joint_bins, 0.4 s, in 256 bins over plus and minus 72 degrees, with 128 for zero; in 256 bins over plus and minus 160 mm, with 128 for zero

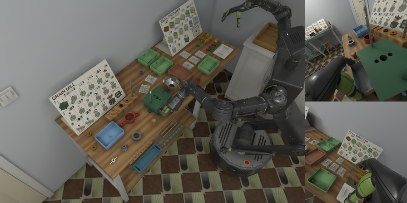R joints 125 73 -87 111 -87 87 -126, 435 -312 316, 4 25 -97, 98 -18 0, 96, tips 15 -12 123, 21 106 124, 4 106 125, -13 107 122, -28 104 102. L joints 103 46 -120 89 60 -79 130, 585 364 47, 24 -5 -97, -25 -97 -1, 96, tips 14 10 124, 24 -104 125, 6 -102 126, -10 -43 56, -22 -42 51. Torso joints 340. Base. Camera 287 1151 1287, 27 -52 -81, -89 -45 -1

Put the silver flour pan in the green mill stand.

128 128 128 128 128 128 128 255 128 128 128 128 128 128 128 128 128 128 128 128 128 128 128 127 126 129 125 128 129 127 220 128 128 128 128 128 128 128 128 128 128 128 128 128 128 128 128 128 128 128
